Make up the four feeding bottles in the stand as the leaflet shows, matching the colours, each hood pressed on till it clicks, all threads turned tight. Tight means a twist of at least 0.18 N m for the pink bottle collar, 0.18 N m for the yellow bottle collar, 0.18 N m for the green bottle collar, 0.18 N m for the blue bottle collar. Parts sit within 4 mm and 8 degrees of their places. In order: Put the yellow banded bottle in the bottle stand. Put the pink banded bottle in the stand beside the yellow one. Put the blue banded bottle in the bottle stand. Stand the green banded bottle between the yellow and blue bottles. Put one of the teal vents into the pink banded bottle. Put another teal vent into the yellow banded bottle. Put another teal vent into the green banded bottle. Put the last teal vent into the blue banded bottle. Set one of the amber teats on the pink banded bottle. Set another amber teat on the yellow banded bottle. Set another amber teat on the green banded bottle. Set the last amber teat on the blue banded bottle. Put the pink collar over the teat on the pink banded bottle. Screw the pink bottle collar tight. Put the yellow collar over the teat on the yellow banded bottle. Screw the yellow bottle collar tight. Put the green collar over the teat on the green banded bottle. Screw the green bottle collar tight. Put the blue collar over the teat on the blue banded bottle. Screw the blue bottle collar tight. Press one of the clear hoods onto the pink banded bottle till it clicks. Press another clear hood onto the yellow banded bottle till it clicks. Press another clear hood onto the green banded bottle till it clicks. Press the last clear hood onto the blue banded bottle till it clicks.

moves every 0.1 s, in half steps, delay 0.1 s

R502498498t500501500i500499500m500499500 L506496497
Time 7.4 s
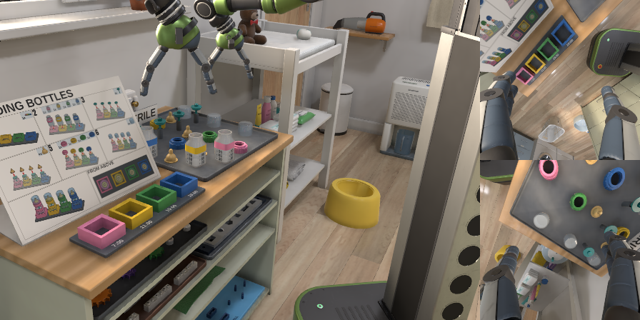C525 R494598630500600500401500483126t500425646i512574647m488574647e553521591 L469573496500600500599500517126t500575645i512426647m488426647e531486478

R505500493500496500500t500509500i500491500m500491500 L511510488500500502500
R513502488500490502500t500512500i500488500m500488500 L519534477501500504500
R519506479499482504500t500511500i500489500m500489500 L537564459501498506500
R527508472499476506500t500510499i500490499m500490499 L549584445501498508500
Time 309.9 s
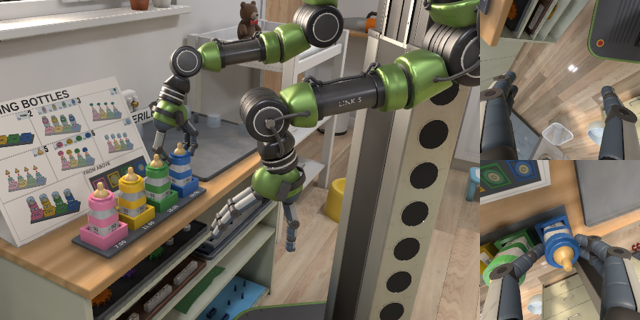C525 R465624519513598513569481570045t500470645i512530646m488534647e550543547 L511622427470595495594530516126t500575645i512426647m488426647e592536440

hold
R504500497502476500500
R503500495500456500500t500509498i500495499m500489498
R503500495500458500500t500503500i500498500m500496500
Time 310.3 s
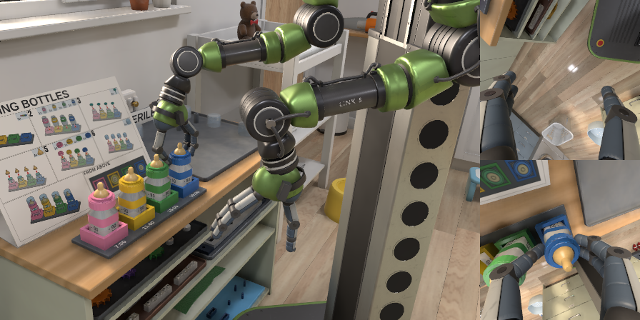C525 R465624519512598515564481574045t500470645i512530646m488534646e549543547 L511622427470595495594530516126t500575645i512426647m488426647e592536440

R502500498500476500500t500499500i500501500m500501500
Rt500498500i500502500m500502500
Rt500497500i500503500m500503500
Ri500503500
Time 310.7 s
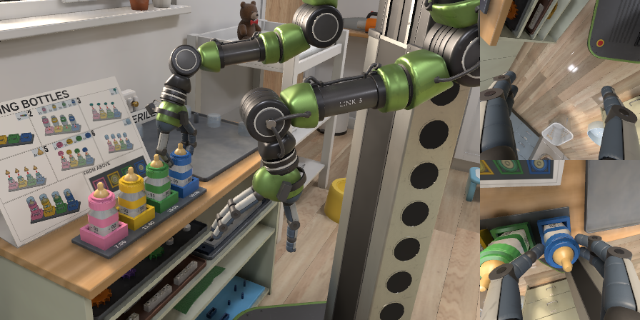C525 R465624519510598516553481583049t500468645i512531646m488536647e549543546 L511622427470595495594530516126t500575645i512426647m488426647e592536440

Rm500502500
Rm500499500
R502494500t500498500i500502500m500499500
R502476500
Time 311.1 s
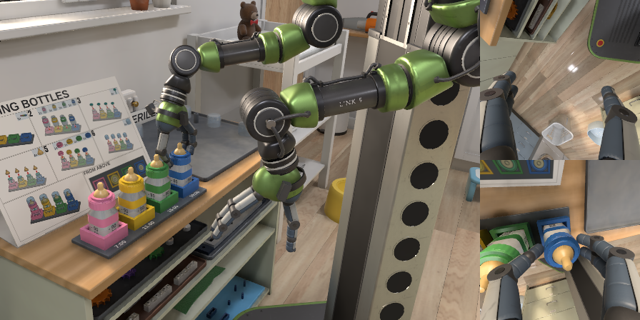C525 R465624519510598516553481583052t500466645i512533646m488537647e549543546 L511622427470595495594530516126t500575645i512426647m488426647e592536440

R502454500t500498500i500502500
R500432500t500498500
R499422506t500496500i500504500m500502500
R489430534498502500500
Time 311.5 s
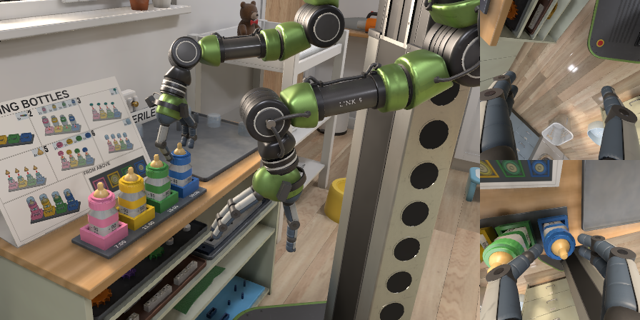C525 R465616519510598516553481583055t500464645i512535646m488537647e551543547 L511622427470595495594530516126t500575645i512426647m488426647e592536440

R475448568496506501500
R461470600496508503500
R454484617495510505500
R446494624495510505500
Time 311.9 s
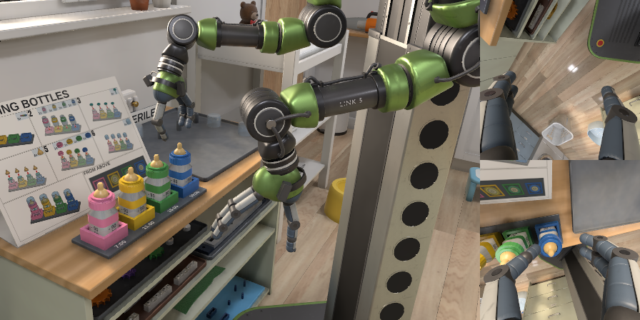C525 R461607531509599513556484581060t500461645i512538646m488538647e550543543 L511622427470595495594530516126t500575645i512426647m488426647e592536440

R442498625497510505500
R439500626497508505500
R436500624497508505500
R436500624497510505500
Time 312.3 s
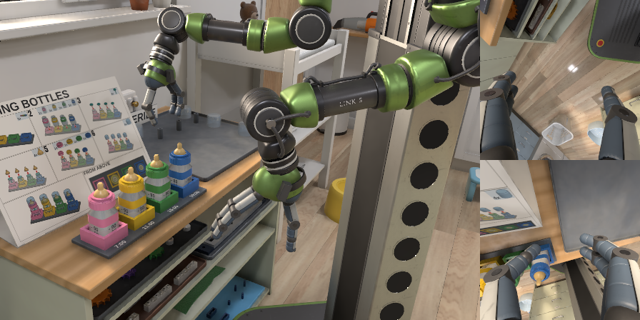C525 R450607552507599509561488579060t500461645i512538646m488538647e539544542 L511622427470595495594530516126t500575645i512426647m488426647e592536440

R436498624497510505500
R438498624497510505500
R436498624497510505500
R436498622497510505500
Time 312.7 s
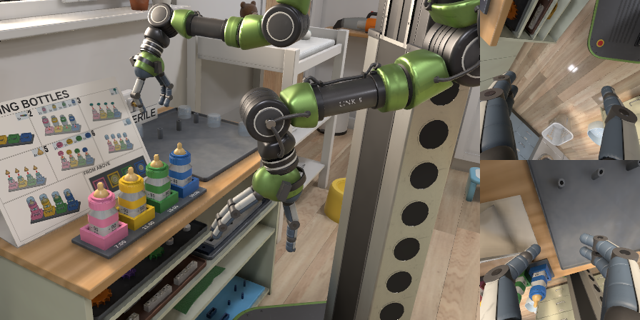C525 R439607574505600506566492575060t500461645i512538646m488538647e524543549 L511622427470595495594530516126t500575645i512426647m488426647e592536440

R436498622497510505500
R438498622497508506500
R440498619497508506500
R447496610497508506500
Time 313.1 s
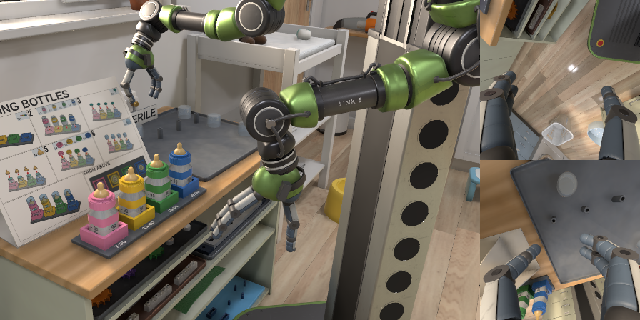C525 R428607595503600503570496572060t500461645i512538646m488538647e508538562 L511622427470595495594530516126t500575645i512426647m488426647e592536440

R453496595497508505500
R465496571499506504500
R475496550498504502500
R487496526
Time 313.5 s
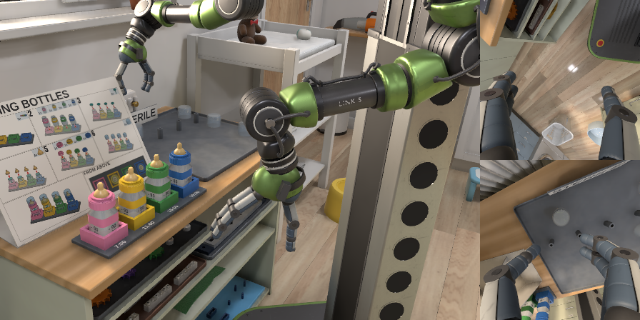C525 R419607611501600500573499569060t500461645i512538646m488538647e498531572 L511622427470595495594530516126t500575645i512426647m488426647e592536440

R495496511
hold
hold
hold
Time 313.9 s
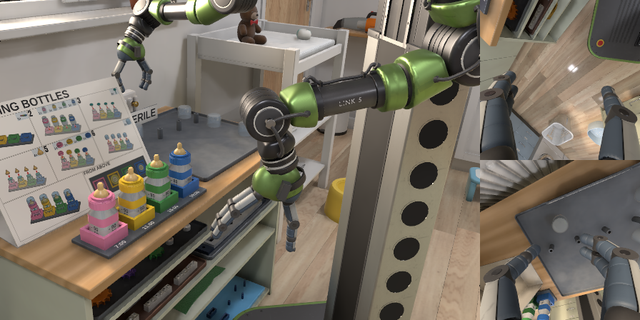C525 R418607613500600500573500568060t500461645i512538646m488538647e497529574 L511622427470595495594530516126t500575645i512426647m488426647e592536440

hold
hold
hold
R501496496
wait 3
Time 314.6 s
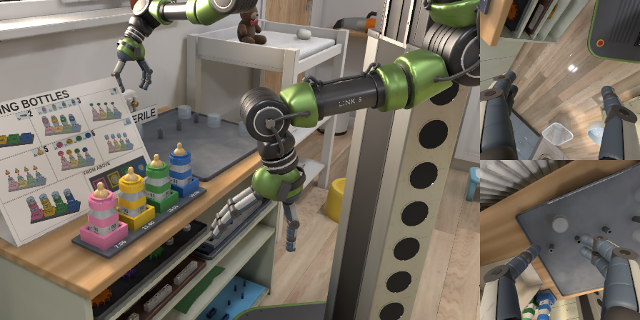C525 R418607613500600500573500568060t500461645i512538646m488538647e497530574 L511622427470595495594530516126t500575645i512426647m488426647e592536440

R502500500
R502506500e500508500 L502508500e500508500
R502520500e500524500 L502524500e500524500
R502538498e502542500 L502542498e498542500
R502554498e500550500 L502556498e498552500
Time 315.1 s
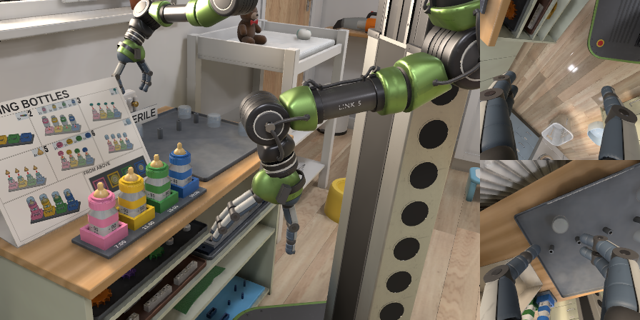C525 R418610613500600500573500568060t500461645i512538646m488538647e497533574 L511625427470595495594530516126t500575645i512426647m488426647e592539440

R502564498e498552502 L502564498e496556501
R502560500e498552502 L502562500e498554498
R502556500e500552500 L502556500e498554500
R504550499e502554500 L502554500e500552500
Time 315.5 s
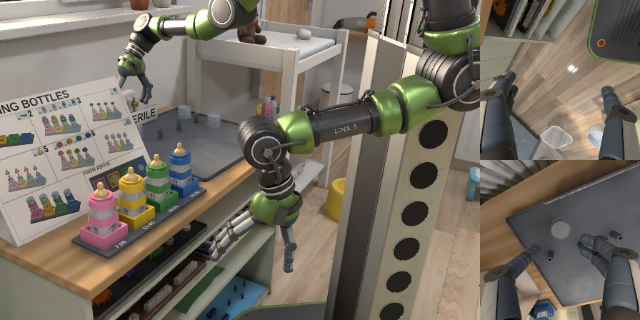C525 R418621613500600500573500568060t500461645i512538646m488538647e497542574 L511636427470595495594530516126t500575645i512426647m488426647e592549440

R504550497e502554500 L504552497e500552500
R504546497e502554498 L502548498e500552500
R502536498e504554497 L502538498e504550501
hold
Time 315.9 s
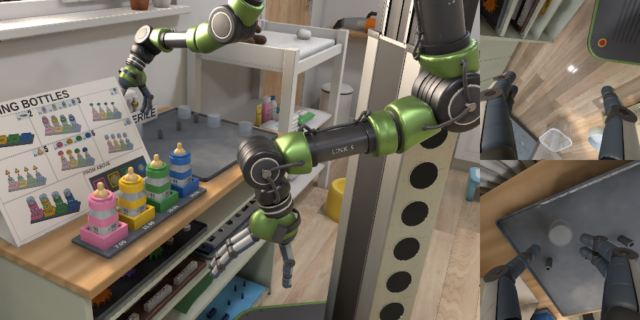C525 R418630613500600500573500568060t500461645i512538646m488538647e497551574 L511644427470595495594530516126t500575645i512426647m488426647e592558440

hold
hold
R502500500
hold
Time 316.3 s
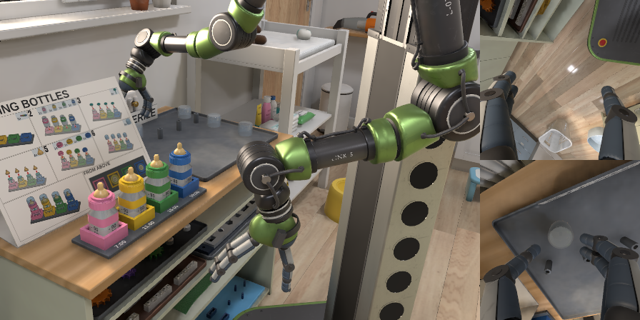C525 R418631613500600500573500568060t500461645i512538646m488538647e497553574 L511645427470595495594530516126t500575645i512426647m488426647e592560440

hold
R500518500
R500538502500500502500
R502554502
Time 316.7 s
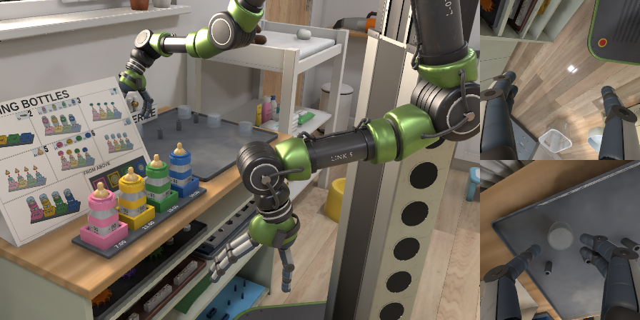C525 R418634613500600500573500568060t500461645i512538646m488538647e496552575 L511645427470595495594530516126t500575645i512426647m488426647e592560440

R502554500t500504501i500496501m500496500
R502540500t500505501i500495501m500495500
R502526498m500495500
R502512500t500505500i500495500m500495500
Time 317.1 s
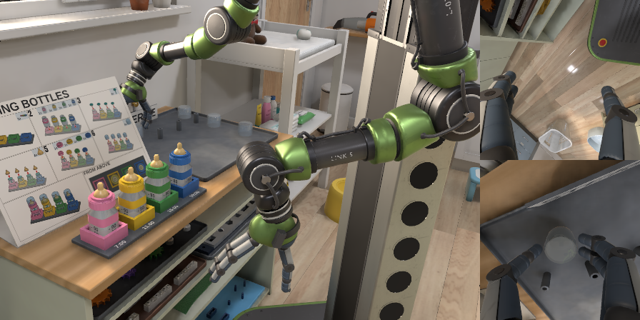C525 R418642613500600500573500568053t500465646i512534647m488535647e493550577 L511645427470595495594530516126t500575645i512426647m488426647e592560440

Rt500506500i500494500m500495500
Rm500495500
R502498498t500501500i500494500m500499500
Rt500505499i500496499m500496499
Rt500516495i500489497m500488497
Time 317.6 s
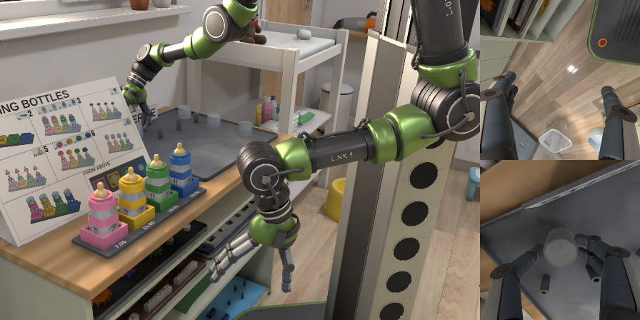C525 R418643613500600500573500568046t500468646i512530647m488532647e492549578 L511645427470595495594530516126t500575645i512426647m488426647e592560440

Rt500526491i500482495m500481495
R502494498t500528489i500479493m500479494
R502474498t500526490i500478493m500478494
R503448495t500524491
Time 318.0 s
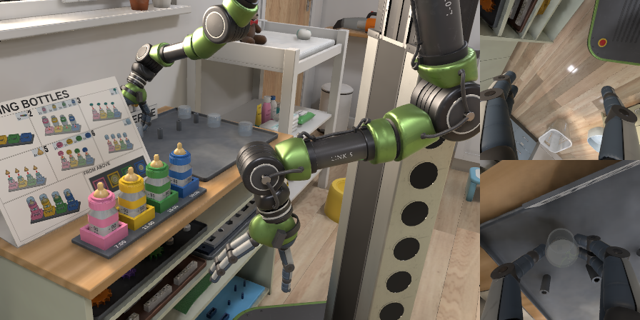C525 R418642613500600500573500568040t500473644i512529646m488530646e493549577 L511645427470595495594530516126t500575645i512426647m488426647e592560440

R508416487500498500500t500523492m500478493
R515392474500496500500
R528388452
R541398428500496500500
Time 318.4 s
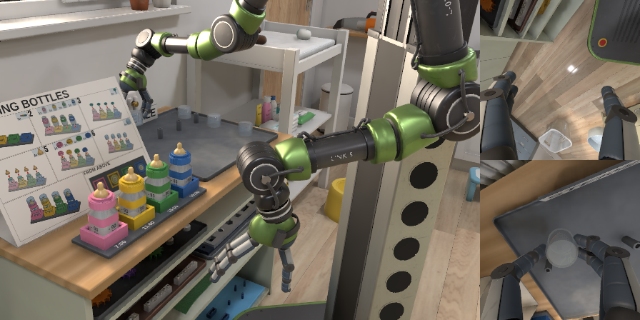C525 R420626610499600500572500569038t500473644i512528646m488529646e501556570 L511645427470595495594530516126t500575645i512426647m488426647e592560440

R553428404500496500500
R559452389500494498500
R562472380
R564480378500496498500 L502500500
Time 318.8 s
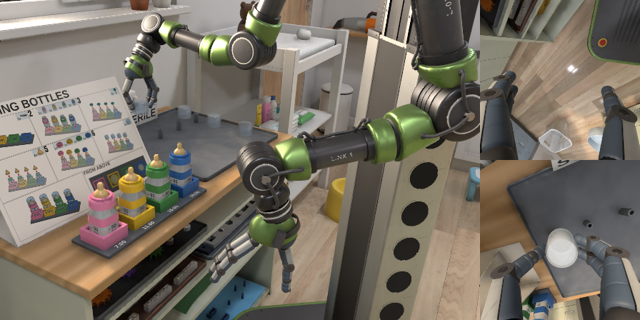C525 R429615592499600501570500571038t500473644i512528646m488529646e514564558 L511645427470595495594530516126t500575645i512426647m488426647e592560440

R562484376498496500500
R559484375498494500500
R553482374
R549482372498494500500
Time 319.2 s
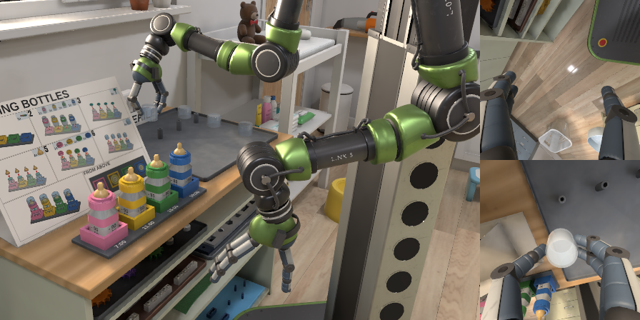C525 R439613571499600501568500573038t500473644i512528646m488529646e529567547 L511646427470595495594530516126t500575645i512426647m488426647e592560440

R543484371
R536484368500496500500
R528484367500496498500
R522482366498494498500
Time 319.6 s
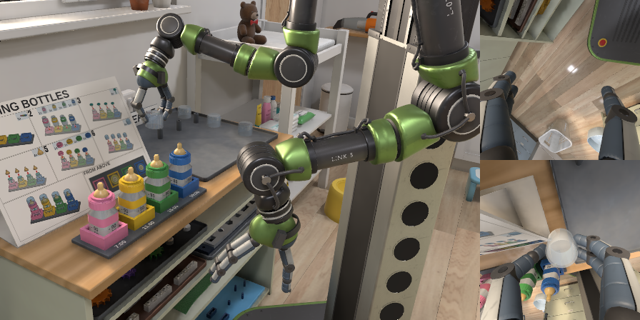C525 R445610548500600501566499575038t500473644i512528646m488529646e541568542 L511646427470595495594530516126t500575645i512426647m488426647e592560440

R514482367498494500500
R508482366
R500482365498496500500
R493482364498496500500
